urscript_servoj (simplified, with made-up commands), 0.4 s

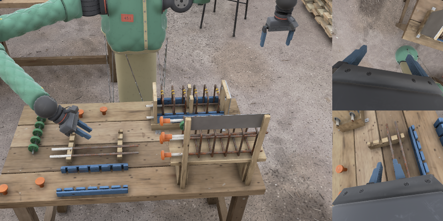R joints 95 57 -105 98 -51 52 -63, 803 -245 99, 4 68 -74, 100 -6 0, 30. L joints 12 105 0 114 108 -95 23, 556 605 330, 0 0 -100, 0 -100 0, 110. Torso joints 610. Base. Camera 1837 -66 1154, -73 10 -68, 13 99 2
right: servoj([1.6501, 1.0012, -1.8322, 1.7190, -0.8988, 0.9120, -1.0937])
right: rq_move(185)
left: servoj([0.2173, 1.8314, -0.0008, 1.9850, 1.8931, -1.6612, 0.4002])
left: rq_move(0)
set_torso([0.610])
set_base([0.000, 0.000, 0.0000])

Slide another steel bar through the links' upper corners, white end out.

right: servoj([1.6288, 1.0280, -1.8354, 1.6449, -0.8587, 0.9592, -1.1999])
left: servoj([0.2172, 1.8329, 0.0017, 1.9830, 1.8956, -1.6634, 0.3988])
set_torso([0.607])
set_base([0.000, 0.000, 0.0001])
